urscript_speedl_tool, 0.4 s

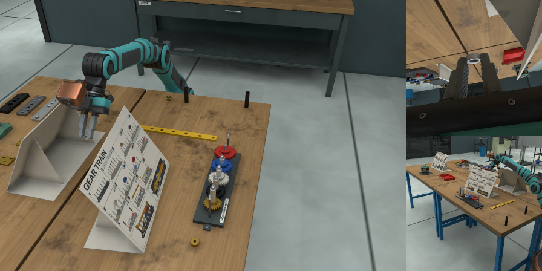R -375 702 944, -15 76 -64, 97 1 -23, 19. Base. Camera 1818, 0 60 80, 100 0 0

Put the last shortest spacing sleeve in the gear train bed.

speedl(in_tool([0.047, 0.229, -0.146, -0.05, -0.01, -0.04]), a=5)
rq_move(235)
set_base([0.000, 0.000, 0.000])
